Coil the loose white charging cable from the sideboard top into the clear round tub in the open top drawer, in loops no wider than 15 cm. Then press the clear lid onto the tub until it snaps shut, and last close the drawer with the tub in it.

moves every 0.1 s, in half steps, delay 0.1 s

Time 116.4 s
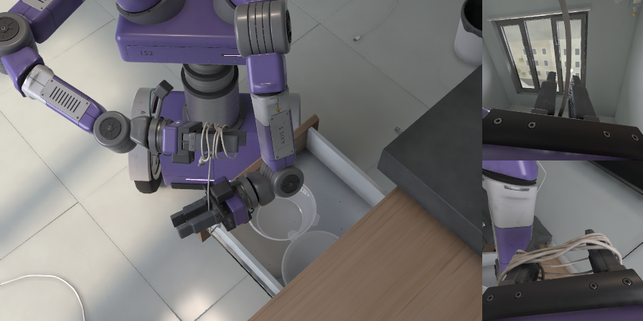C561 R496747400599491486484430430066e382747458 L463786376412500453545474415021e506724444

R501498506601490484500e503470501 L501506493499500498500
R500496504601492484500 L500506496
R502498504601492484500 L500506496
R502498504599492485500 L501508493
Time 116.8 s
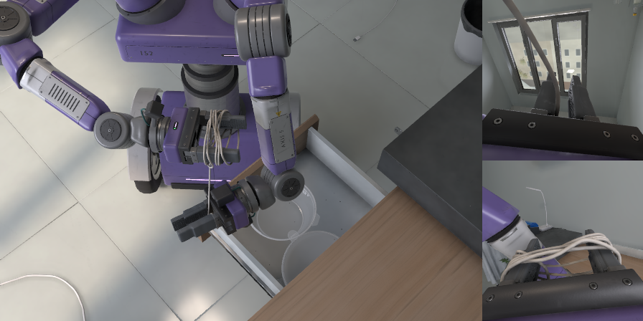C561 R496747402599491486486507401065e383738458 L463788374412500453545473415021e506726444

R502498504593492486500 L499508494
R501498502559494490500
L500500500498500501500
hold
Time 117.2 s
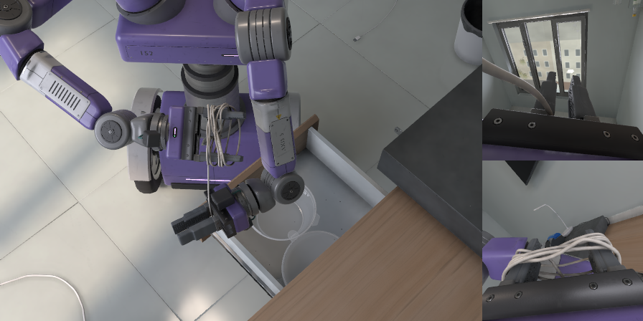C561 R496747402599491486492550414065e384733458 L463789374412500453545473415021e506727443

hold
hold
hold
hold
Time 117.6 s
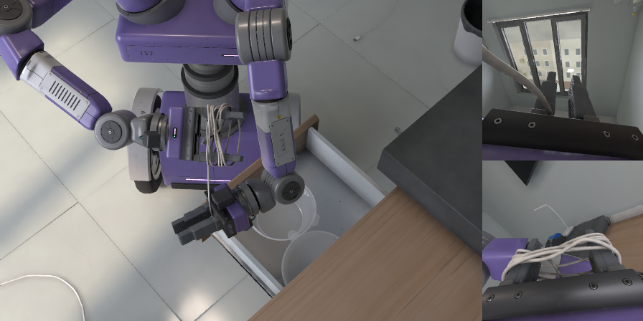C561 R497747402599491486492550414065e384733458 L463789374412500453545473415021e506727443

hold
hold
hold
L500500500500500500486
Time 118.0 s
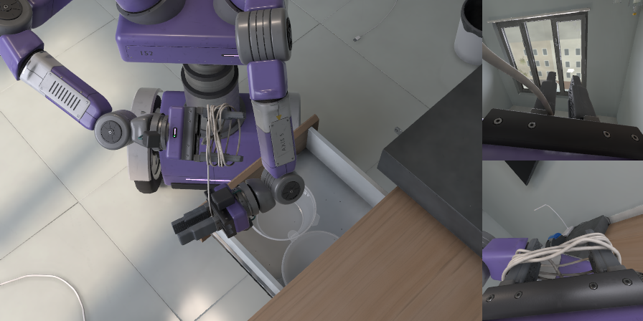C561 R497747402599491486492550414065e384733458 L463789374412500453545473415021e506727443

hold
R500500504494500501500 L502496495499502498500
R502506519466498503500 L518472476482508491500
R507514534436494505500 L536446459464514484500
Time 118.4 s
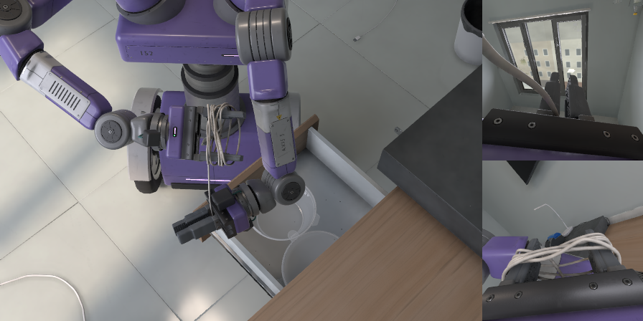C561 R497747403599491487492545411065e384733458 L463788373411500454544471415006e506727443

R508518536422492508500 L548428456455518479500
R505520531420490508500 L550420466453518480500
R502524523421488510500 L547416478452514482500
R501528517422488512500 L542418485454510482500e515482504
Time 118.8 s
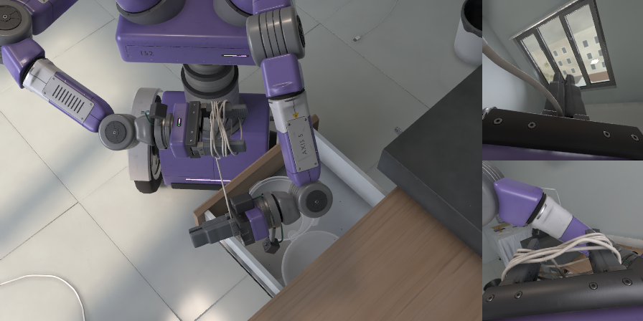C561 R498751410600491498497491400065e383739458 L473772365406501466527439426005e511727443

R502530510421490515500e508506494 L531420490458502480500
R500530504422490516500e508504494 L519420493460496481500
R497530497422492516500e507494497 L513426500465492481500
R496530491423494518500e507490497 L512430503468488479500
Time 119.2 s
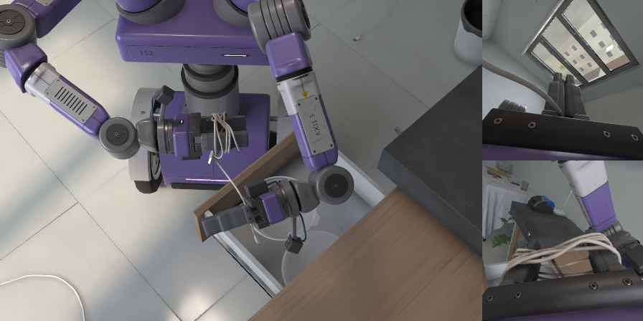C561 R498757412600503508508437422066e385740456 L479755363406504466516416448005e513720445

R495530485423494518500 L514436507472482478500
R494526478423496518500 L514440511477476475500
R495524471423498518500 L519448513486468474500
R493522466423500518500 L523454516491462476500
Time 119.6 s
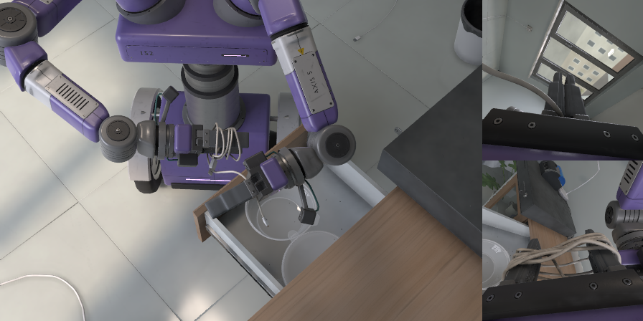C561 R497763408598520504520407470066e386738456 L483742365414512451506406466005e509703454

R490518460422500516500 L528464522495458476500
R489514457422500516500 L530474528500458476500
R490510454424502517500 L533484533504460480500
R491508451424502517500 L535492537506460484500e484450580
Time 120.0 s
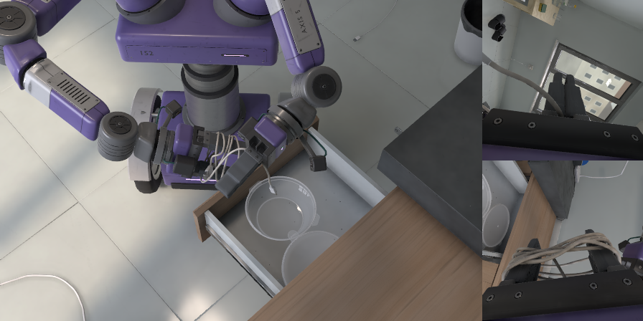C561 R495767399595530490531408525066e386738456 L489735370436524427499405469005e504685472

R490502450423500518500 L535504541508462488500e483460574
R488498450423500518500 L534512544507462490500
R489492452422500516500 L534522544508464494500
R492490453422502516500 L532532545511466495500
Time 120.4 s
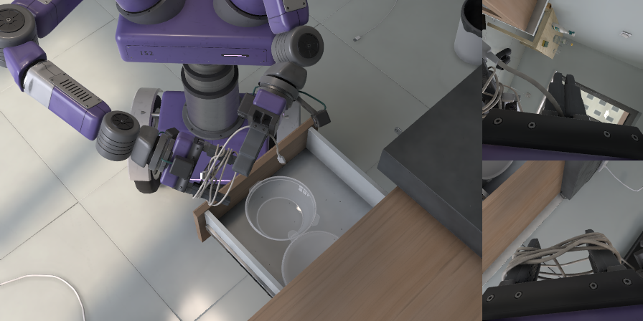C561 R493767389591530472541441570066e385740456 L496736379461533414501407464005e501676488

R491486456423502518500 L529542544511470499500
R490480460423502518500 L524550542508474503500
R492476464422502516500 L519558537508478507500e453512498
R494474468422502516500 L514564531506482513500e458516484
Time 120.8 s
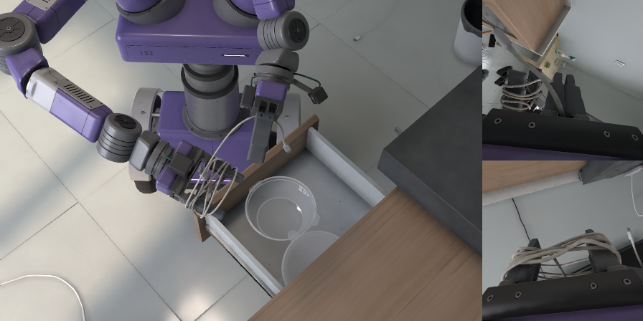C561 R491763380588520456546494589066e385745456 L502745389479539410509409459005e495674495

R495472474422500516500 L505570529506484522500e469520470
R496468482422498516500 L495574527507486530500e480522461
R500466491421494515500 L480578523509488542500e492526449
R501468497425492515500 L464582517508490551500
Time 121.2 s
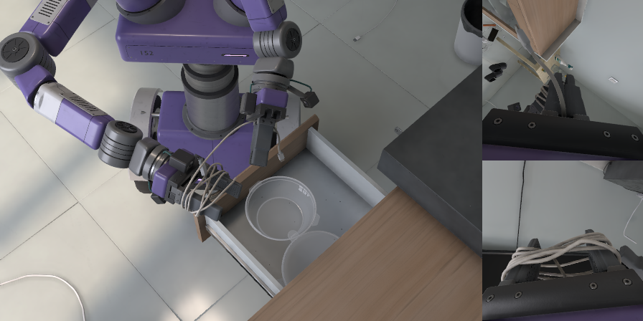C561 R490757375587502450542549576066e386760456 L502760395483540410530415457005e488678489

R502474504442490509500 L449578508506494557500
R504474514460486503500 L436568501504500562517
R507478525476480500500 L421558495504506571500e511560415
R510480531486476502500 L411552488507514576500e513572414
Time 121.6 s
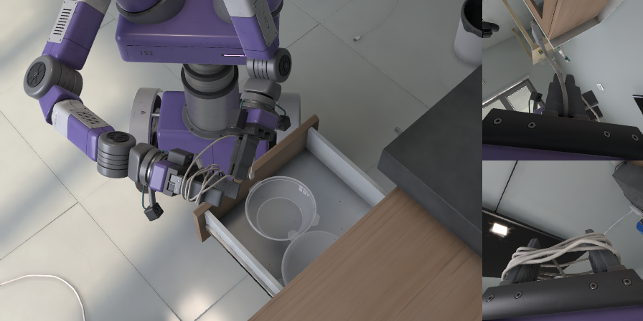C561 R491751377591489460533577555066e394779457 L490776396469533411565438455005e489687474

R510484535493478503500e503488492 L410544482508524575500
R510488540500480504500 L419536478509530571500
R510490541507484501500 L435526473506536561500
R510492541517488499500 L450520468504542547500
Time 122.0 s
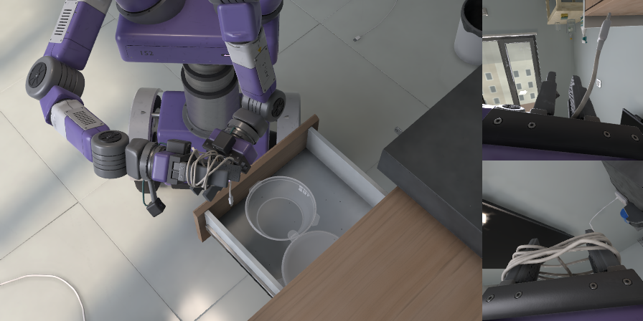C561 R493748384596490475523579557066e395779457 L472785392442513419578481441022e493703457

R508494540527490496500 L462514465499542527500
R508496540534490493500 L468508464493538510500
R508498540546488490500 L472504464488532497500
R508500536561488489500 L481502463484526490500e494536487
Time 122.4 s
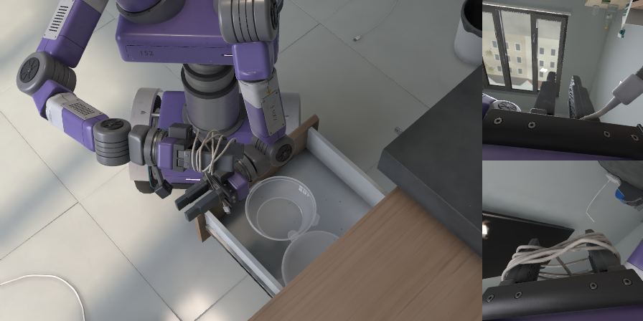C561 R495747393598491481521564574066e391776458 L464788384421500439561492421022e499718447

R507500534579486485500 L489494463483522486500e494526492
R505500531595486482500 L496490467481518487500e498524492
R505500526603486481500 L501500469485512492500
R505498520598488483500 L510510465490502493523
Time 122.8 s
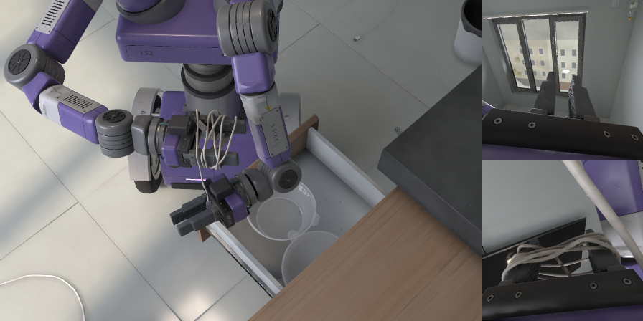C561 R496747400598491485516507598065e386772459 L462787377413500452547476415022e499724445

R504496514561492489500 L538504440494482487500
R500498504522498496500 L570484417493462481500
L593474411496452478500
L602472415498448477500
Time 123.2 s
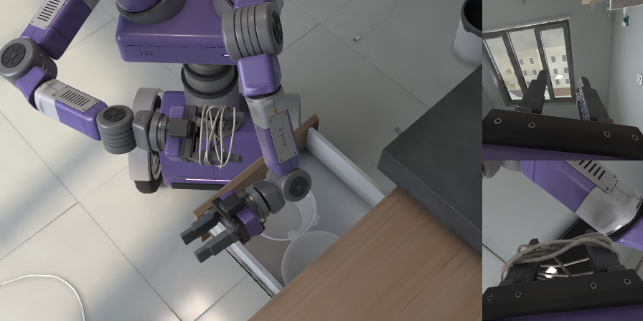C561 R496747402598490486511470595066e383767459 L473786363422506438557467425045e501726444

L609472425502448479500e501464513
L615470438505450482500e500466513
L620470449508450483500
L624470458508450485500
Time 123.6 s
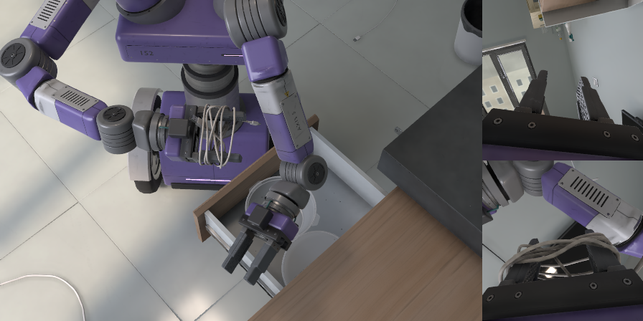C561 R496747402598490486511470595066e383767459 L496780348451517415575459448045e503718447

L626472472512452488500
L629474484514452491500e505468515
L631474497517450494500e504466518
R500500500500500500507 L628478509521450497500e508464518
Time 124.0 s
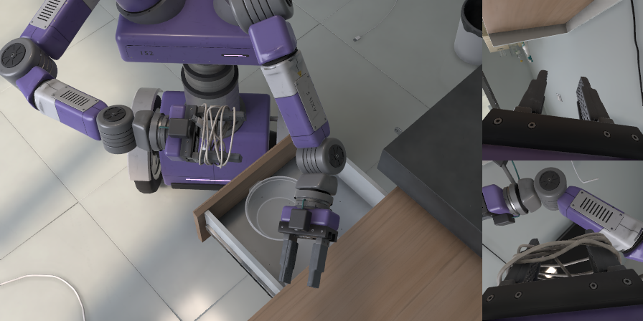C561 R496747402598490486511470595066e383767459 L523774343484528405585456473045e505711450

L626482525524452500500e519460522
R503500501501500502500 L624486539526454503500e527458525
R515504500502502504500 L618490555528454509500
R530506499500502504500 L610494570533454514500
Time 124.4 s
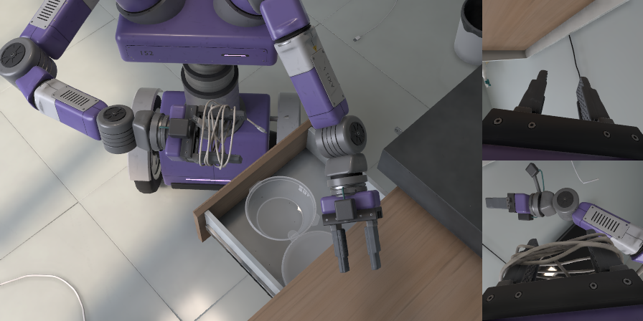C561 R497747402599491485511470595069e383767459 L550770350516545412591460496045e509703454

R539508498501502506500 L597500585536456521500
R540510495501504506500 L583500598539458526500
R540508495501504506500 L557498608539464532500
R539508498503504505500 L531496614537470538500
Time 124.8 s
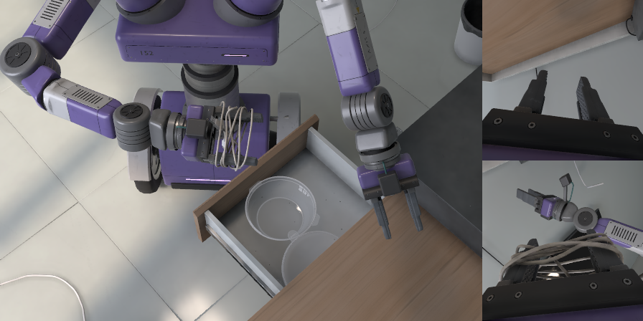C561 R505749402598495483514470594069e387763456 L569770369531569435595474517045e528691466

R536508497503504505500 L502494614536476545500
R534510497501504506500 L484490602534484546500
R521504497 L481494564521492532500
L489500523509498514500
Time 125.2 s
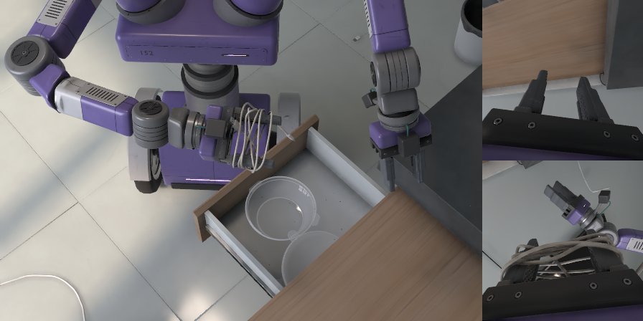C561 R512750401598499481518470594069e392759453 L569768391515589458596497529045e544685481

R499500498
hold
R501500502
L500500500
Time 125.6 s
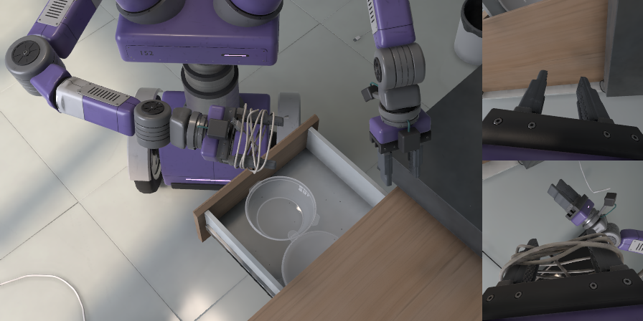C561 R513750401598499481518470594070e392758452 L568768392513591460596500529045e545685483

hold
hold
hold
hold
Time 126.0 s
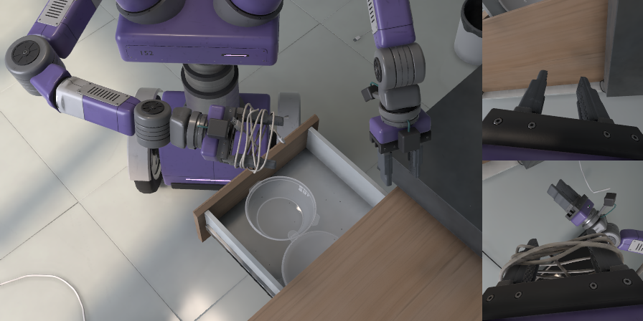C561 R513750401598499481518470594070e392758452 L568768392513591460596500529045e545685483

hold
hold
hold
hold
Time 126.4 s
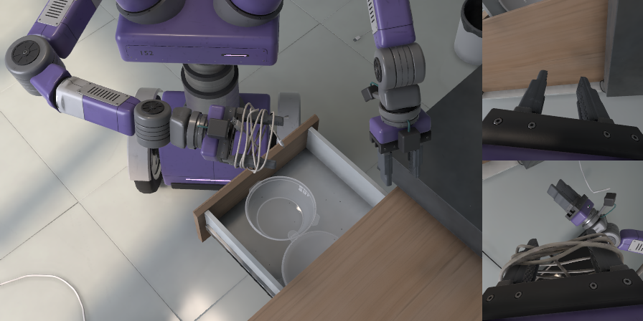C561 R513750401598499481518470594070e392758452 L568768392513591460596500529045e545685483

hold
hold
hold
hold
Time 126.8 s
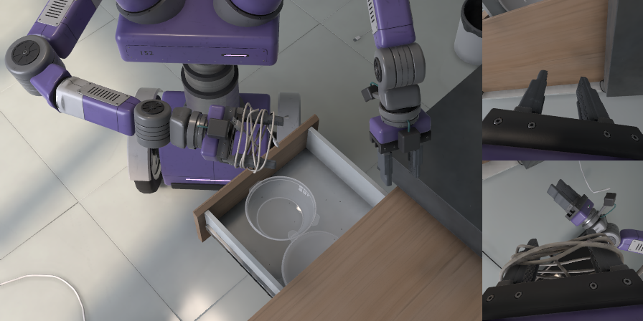C561 R513750401598499481518470594070e392758452 L568768392513591460596500529045e545685483

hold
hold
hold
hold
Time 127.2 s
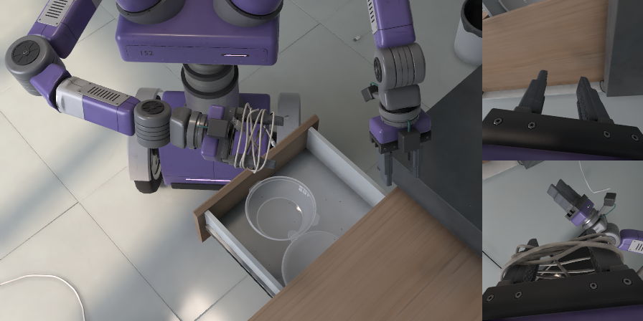C561 R513750401598499481518470594070e392758452 L568768392513591460596500529045e545685483

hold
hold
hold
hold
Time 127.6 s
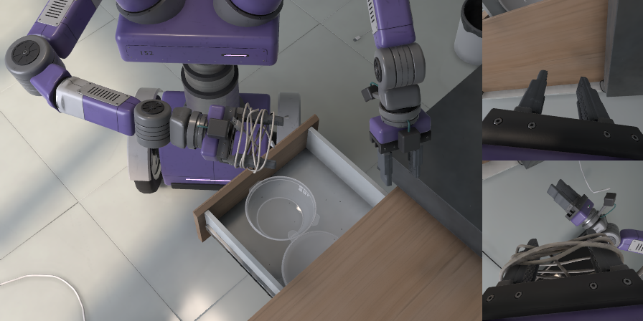C561 R513750401598499481518470594070e392758452 L568768392513591460596500529045e545685483

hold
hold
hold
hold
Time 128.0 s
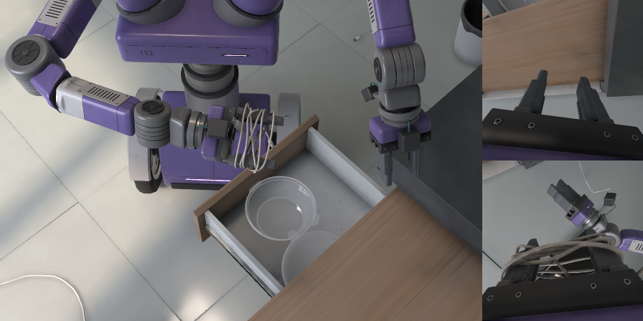C561 R513750401598499481518470594070e392758452 L568768392513591460596500529045e545685483

R500508500e500506500 L500508500e497508499
R500520500e500520500 L500520500e497520499
R500536500e500534500 L500536500e499534498
R500546500e500544500 L502546499e501542497
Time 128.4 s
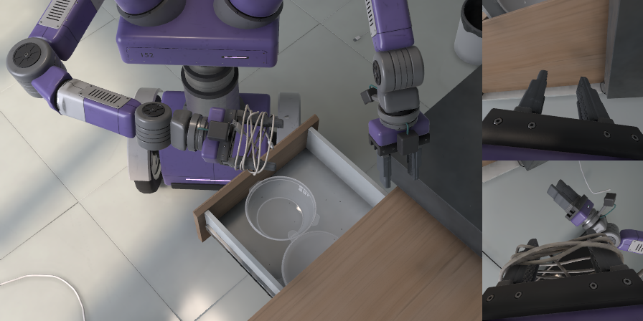C561 R513755401598499481518470594070e392762452 L568772392513591460596500529045e545689483

R500552500e500550500 L502554499e500546496
R500548500e500546500 L500548500e499544498
R500544500e500544500 L498544501e500542500
R500542500e500542500 L501542502e500542500
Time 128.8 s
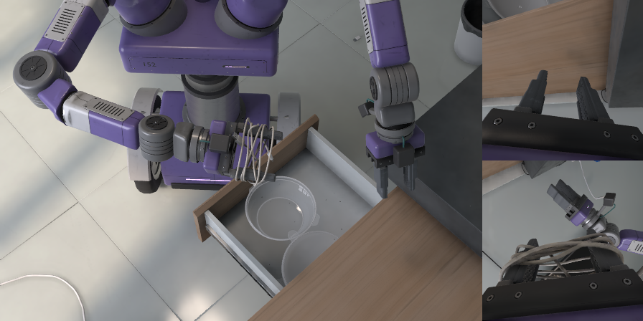C561 R513764401598499481518470594070e392770453 L568782392513591460596500529045e545696482

R500542500e500542500 L501542502e500542500
R500540500e500540500 L500540500e500542500
R500540500e500540500 L499540498e500542500
R500540500e500540500 L500540500e500542500
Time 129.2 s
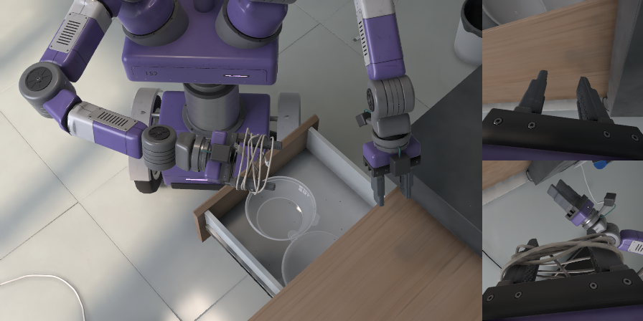C561 R513773401598499481518470594070e392779453 L568791392513591460596500529045e545705482

R500542500e500540500 L500542500e500542500
R500540500e500540500 L500540500e501542502
R500532500e499534498 L500532500e500540504
R500516500e499520498 L500518500e500528504
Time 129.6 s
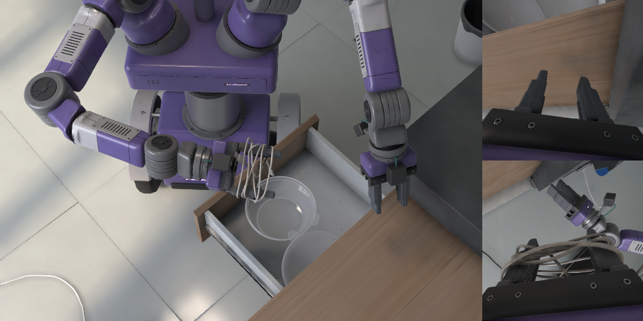C561 R513782401598499481518470594070e392788453 L568800392513591460596500529045e545714482

R500504500e500506500 L500504500e499510503
hold
hold
hold
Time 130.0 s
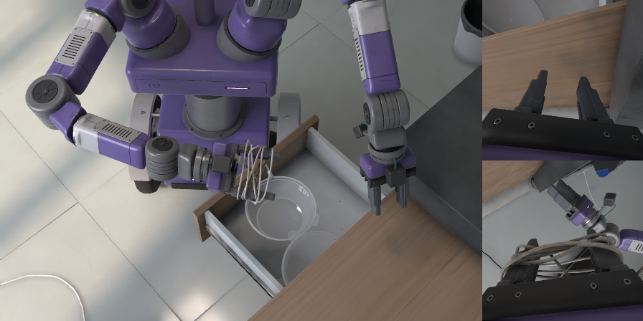C561 R513783401598499481518470594070e392790452 L568800392513591460596500529045e545718483

hold
R504520498505502515500
R509538496510504531500
R509544496511504537500
